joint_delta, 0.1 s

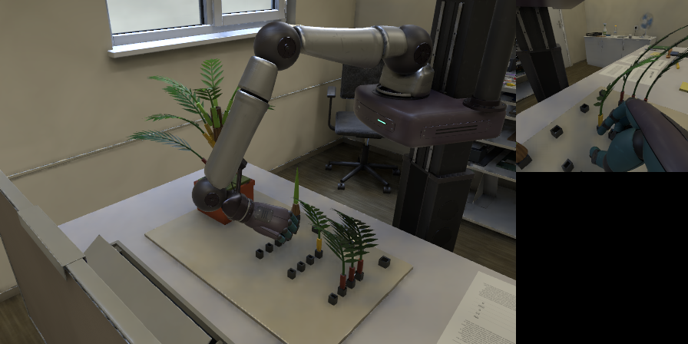R joints -8 85 6 65 8 86 -119, 385 86 95, -49 -42 -76, -74 66 11, 10, tips 16 30 124, 15 65 126, 6 43 74, -10 40 66, -22 39 60. Torso joints 825. Base. Camera 666 879 673, -22 -86 -45, -97 25 -1

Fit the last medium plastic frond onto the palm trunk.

R488502502552569423614499t500500500i500499500m500501500r500500500l501501499 B500500500
